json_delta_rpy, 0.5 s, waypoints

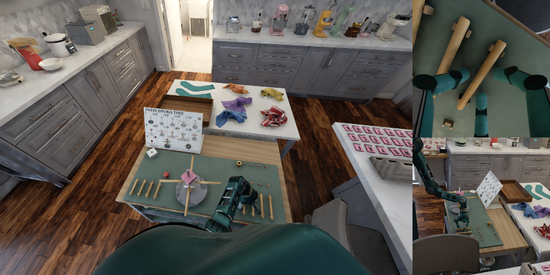R 193 -374 35, 0 0 -100, 70 72 0, 41, tips 0 -29 153, 25 15 153, -24 14 153. Base. Head -35 50. Camera 93 -44 935, 52 -37 -77, -57 -82 0

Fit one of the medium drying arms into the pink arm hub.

{"arm": {"position": {"x": 0.1, "y": -0.3, "z": 0.3}, "rotation": {"roll": -0.1, "pitch": 0.0, "yaw": 0.0}, "grip": 0.11, "thumb": {"thumb_x": 0.0, "thumb_y": 13.3, "thumb_z": 0.2}, "index": {"index_x": -11.6, "index_y": -7.4, "index_z": 0.2}, "middle": {"middle_x": 10.6, "middle_y": -5.8, "middle_z": -0.1}}}
